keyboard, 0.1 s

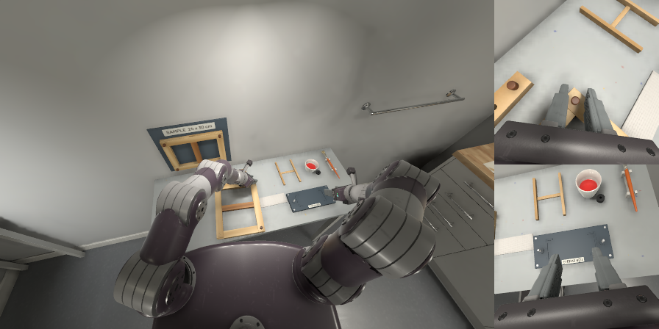R 393 752 404, -14 84 53, 97 0 25, 48. L 32 891 551, 46 79 41, 66 0 -75, 27. Base. Camera 941, 0 80 59, 100 0 0

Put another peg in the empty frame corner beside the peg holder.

L> a10 r10 w3 q1 z4
